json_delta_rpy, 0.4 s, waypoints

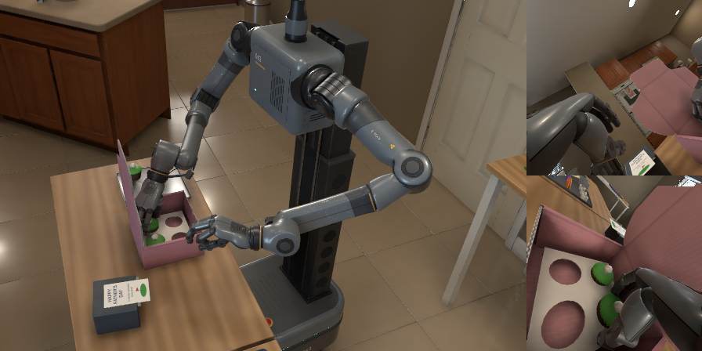R 529 -6 45, 10 -7 -99, 76 65 3, 69, tips 16 5 124, 27 88 125, 6 91 124, -13 40 67. L 499 304 220, 67 -39 -63, -54 34 -77, 24, tips 17 -27 123, 25 -67 125, 6 -67 125, -13 -40 67. Base. Camera 850 1164 1129, -42 -68 -60, -87 49 5

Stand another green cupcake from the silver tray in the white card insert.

{"right": {"position": {"x": -8.1, "y": -4.8, "z": 70.3}, "grip": 0.71, "thumb": {"thumb_x": 0.2, "thumb_y": 0.1, "thumb_z": 0.0}, "index": {"index_x": 0.3, "index_y": 0.4, "index_z": 0.0}, "middle": {"middle_x": 0.0, "middle_y": -1.4, "middle_z": 0.0}, "ring": {"ring_x": -0.2, "ring_y": 0.0, "ring_z": -0.4}}, "left": {"position": {"x": 0.0, "y": -0.1, "z": 0.1}, "thumb": {"thumb_x": 0.1, "thumb_y": 0.3, "thumb_z": 0.0}, "index": {"index_x": -0.1, "index_y": -0.3, "index_z": -0.2}, "middle": {"middle_x": 0.0, "middle_y": -0.4, "middle_z": -0.3}, "ring": {"ring_x": 0.0, "ring_y": 0.0, "ring_z": 0.7}}}
